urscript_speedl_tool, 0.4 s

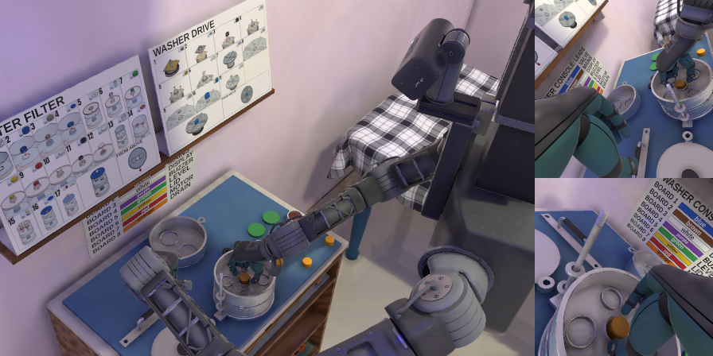R 25 1294 994, -2 100 1, -91 -2 41, 23, tips 15 20 125, 15 73 126, 6 43 74, -10 40 66. L -150 1144 835, 0 100 0, -8 0 -100, 26, tips 15 -26 124, 21 -67 126, 4 -67 125, -13 -68 121. Base. Camera 1390, 5 68 73, 100 -7 0

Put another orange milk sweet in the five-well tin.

speedl(in_tool([-0.093, 0.060, -0.112, 0.00, 0.05, 0.00]), a=5) # right
rq_move(193) # right
set_thumb([0.000, 0.000, 0.000]) # right
set_index([0.000, 0.000, 0.000]) # right
set_middle([0.000, 0.000, 0.000]) # right
set_ring([0.000, 0.000, 0.000]) # right
speedl(in_tool([0.000, 0.000, 0.000, 0.00, 0.00, 0.00]), a=5) # left
rq_move(184) # left
set_thumb([0.000, 0.000, 0.000]) # left
set_index([0.000, 0.000, 0.000]) # left
set_middle([0.000, 0.000, 0.000]) # left
set_ring([0.000, 0.000, 0.000]) # left
set_base([0.000, 0.000, 0.000])
